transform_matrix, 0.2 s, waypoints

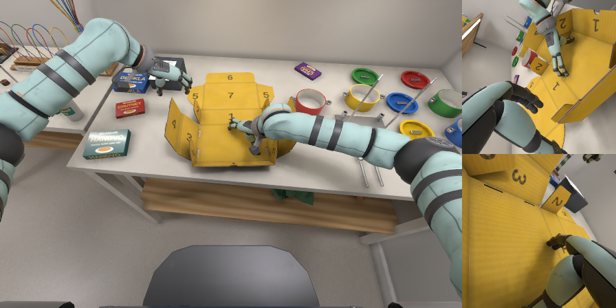R 512 -42 -2, 1 1 -100, 76 66 1, 81, tips 13 -29 91, 17 107 92, 3 110 90. L 589 164 146, 24 4 -97, -17 99 0, 65, tips 13 6 104, 18 -70 105, 3 -71 105. Base. Head 0 52. Camera 119 0 551, 53 0 -85, 0 -100 0
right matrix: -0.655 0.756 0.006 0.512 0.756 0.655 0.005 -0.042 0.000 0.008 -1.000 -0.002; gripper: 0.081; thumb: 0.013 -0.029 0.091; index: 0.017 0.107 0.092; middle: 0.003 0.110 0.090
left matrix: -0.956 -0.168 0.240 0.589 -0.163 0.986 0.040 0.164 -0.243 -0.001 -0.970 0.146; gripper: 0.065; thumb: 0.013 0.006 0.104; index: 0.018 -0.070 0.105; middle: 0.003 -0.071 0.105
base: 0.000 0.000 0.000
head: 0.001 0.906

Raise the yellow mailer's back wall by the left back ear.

right matrix: -0.655 0.755 -0.011 0.512 0.755 0.655 -0.008 -0.043 0.001 -0.014 -1.000 -0.014; thumb: 0.012 -0.016 0.100; index: 0.017 0.099 0.097; middle: 0.004 0.105 0.093
left matrix: -0.944 -0.164 0.286 0.596 -0.146 0.986 0.082 0.151 -0.295 0.036 -0.955 0.131; gripper: 0.051; thumb: 0.013 -0.006 0.105; index: 0.018 -0.067 0.106; middle: 0.003 -0.067 0.105
